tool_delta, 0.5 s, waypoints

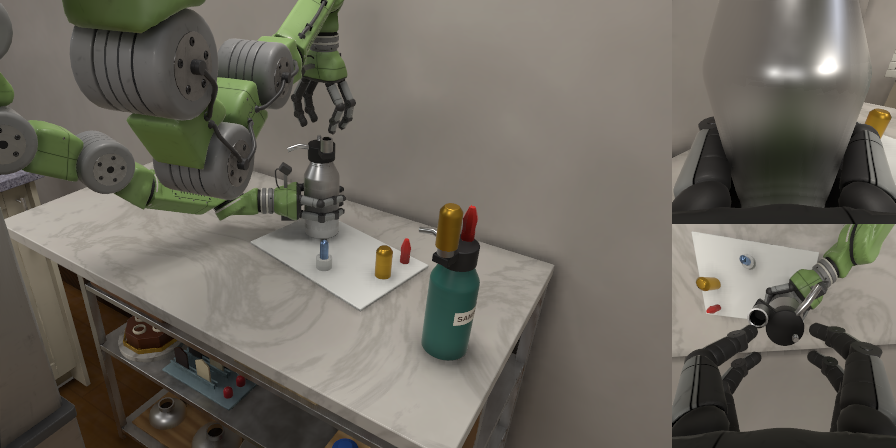R -19 360 1084, 0 100 1, -81 0 58, 57, tips 18 -37 146, 18 36 146, -18 37 146, -18 -37 146. L 21 546 1087, 100 0 7, 7 0 -100, 30, tips 19 27 144, 18 -19 143, -18 -20 142, -18 19 143. Base. Camera 1556, 1 49 87, 100 -2 0

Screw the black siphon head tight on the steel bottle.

R501500501500501372501t500500500i500500500m500500500r500499500 L501507499479500500485t500471487i501529489m501529489r501472490 B500500500
